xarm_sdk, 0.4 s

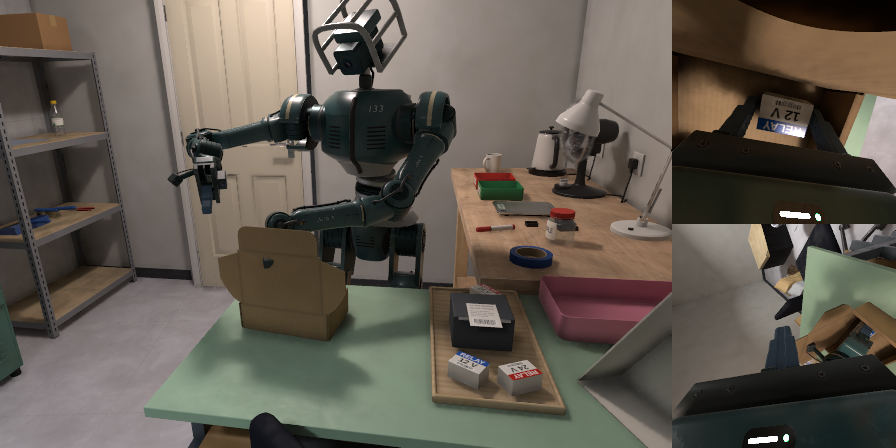R 580 -199 1122, 75 48 -46, -39 -25 -89, 0. L 554 -61 868, 27 2 -96, 6 -100 0, 73. Base. Camera 1376 444 1393, -88 -36 -31, -37 93 -3
right.set_servo_cartesian([579.6, -199.5, 1122.4, -117.3, 0.1, -57.4])
right.set_gripper_position(0)
left.set_servo_cartesian([554.1, -60.7, 868.0, -180.0, -15.9, 3.2])
left.set_gripper_position(566)
base.move(0.0, 0.0, 0.0)

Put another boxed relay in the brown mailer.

right.set_servo_cartesian([579.6, -199.6, 1122.3, -117.3, 0.1, -57.4])
left.set_servo_cartesian([553.6, -58.2, 909.2, -180.1, -15.9, 3.2])
